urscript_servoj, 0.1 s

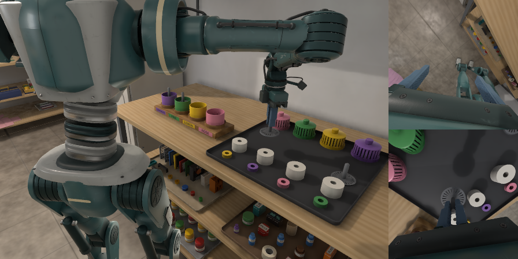R joints 82 104 -104 114 -97 70 -96, 270 -500 113, -1 0 -100, -96 -29 1, 11. L joints -21 116 22 137 -74 73 -126, 302 284 257, 0 0 -100, 0 -100 0, 110. Torso joints 470. Base. Camera -576 -379 502, 88 16 -45, 16 -99 -2
servoj([1.4344, 1.8154, -1.8135, 1.9914, -1.6980, 1.2263, -1.6672]) # right
rq_move(229) # right
servoj([-0.3588, 2.0172, 0.3857, 2.3898, -1.2834, 1.2658, -2.2029]) # left
rq_move(0) # left
set_torso([0.470])
set_base([0.000, 0.000, 0.0000])

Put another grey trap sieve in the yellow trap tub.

servoj([1.4326, 1.6929, -1.7708, 2.0435, -1.7076, 1.2719, -1.4923]) # right
rq_move(254) # right
set_base([0.000, 0.000, 0.0001])
